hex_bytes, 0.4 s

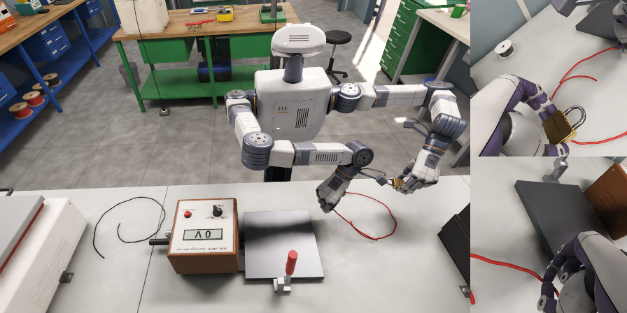R 285 784 512, 2 100 -1, -80 2 -60, 0, tips 17 36 107, 20 48 108, 6 44 67, -10 40 60, -21 40 54. L 520 709 551, -23 97 9, 38 0 92, 36, tips 17 -15 125, 23 -68 124, 8 -64 127, -10 -43 56, -22 -42 51. Base. Camera 1717, -4 70 71, 100 6 0

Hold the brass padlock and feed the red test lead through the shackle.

83990463887E8824AFFFF8008008008047F97F380280E7D880280E7E47FB80C7EF8CD6FC8D67F180182DC7E800800800800800800800800800800800800800800800800800800
